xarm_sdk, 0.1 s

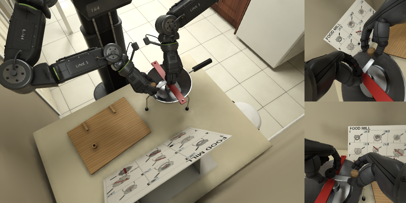R 460 -7 183, 16 65 -75, 97 -24 0, 28, tips 13 19 105, 20 60 106, 5 60 105, -9 34 55, -18 33 50. L 459 62 182, 0 0 -100, -95 30 0, 30, tips 12 -18 105, 20 -61 105, 6 -60 106, -8 -33 54, -18 -32 49. Base. Camera 827 -235 857, -41 24 -88, 53 85 -1
right.set_servo_cartesian([459.7, -6.7, 183.0, -179.9, -41.7, 76.2])
right.set_gripper_position(297)
right.move_thumb(12.6, 19.1, 104.9)
right.move_index(20.2, 60.1, 105.7)
right.move_middle(5.0, 59.7, 105.4)
right.move_ring(-8.7, 33.8, 55.0)
right.move_little(-18.3, 32.7, 50.0)
left.set_servo_cartesian([458.8, 61.9, 182.2, 180.0, -0.1, -107.4])
left.set_gripper_position(312)
left.move_thumb(12.4, -18.4, 104.7)
left.move_index(20.5, -60.8, 105.3)
left.move_middle(5.6, -60.5, 105.7)
left.move_ring(-7.8, -32.9, 53.9)
left.move_little(-18.0, -32.2, 48.5)
base.move(0.0, 0.0, 0.0)

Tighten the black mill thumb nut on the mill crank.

right.set_servo_cartesian([459.8, -6.8, 182.9, -179.9, -41.7, 76.2])
right.set_gripper_position(295)
right.move_thumb(12.7, 19.0, 104.9)
right.move_index(20.1, 60.2, 105.7)
right.move_middle(4.9, 59.7, 105.4)
right.move_ring(-8.8, 33.8, 55.1)
right.move_little(-18.0, 32.7, 50.1)
left.set_servo_cartesian([459.0, 62.2, 182.6, 179.9, -0.1, -108.4])
left.set_gripper_position(194)
left.move_thumb(12.5, -24.4, 104.7)
left.move_index(19.5, -55.8, 105.3)
left.move_middle(5.4, -54.5, 105.7)
left.move_ring(-8.8, -34.1, 55.3)
left.move_little(-17.9, -33.2, 50.3)
